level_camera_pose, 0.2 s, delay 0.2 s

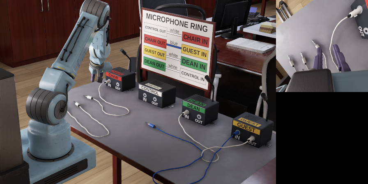R -206 717 1874, -20 91 37, 88 0 48, 27. Base. Camera 814, 1 39 92, 100 -1 0
R448679718480591537588500548027 B500500500

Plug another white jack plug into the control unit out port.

R447683710468591526563500577027
